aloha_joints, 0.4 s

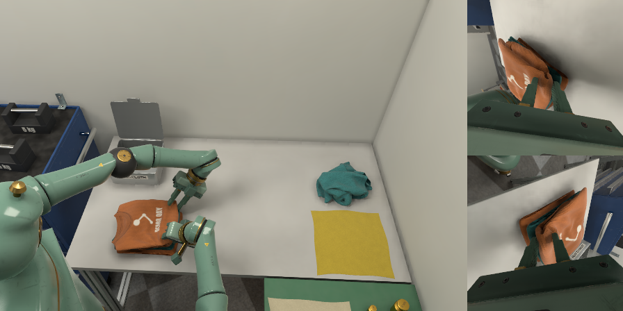R joints 66 4 -78 74 -110 76 -11, 409 146 77, -30 59 -75, -65 45 62, 28. L joints 86 16 -114 34 -116 137 -153, 488 265 69, -67 6 -74, 64 -45 -62, 29. Torso joints 327. Base. Camera 256 -476 1131, 37 57 -74, 83 -56 -1
[1.501, 0.279, -1.998, 0.598, -2.027, 2.387, -2.675, 0.26, 1.151, 0.063, -1.357, 1.294, -1.919, 1.331, -0.197, 0.26, 0.327, 0.000, 0.000, 0.000]

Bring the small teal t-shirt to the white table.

[1.507, 0.290, -1.974, 0.618, -2.022, 2.362, -2.649, 0.26, 1.161, 0.073, -1.363, 1.312, -1.934, 1.325, -0.186, 0.26, 0.327, 0.000, 0.000, 0.000]
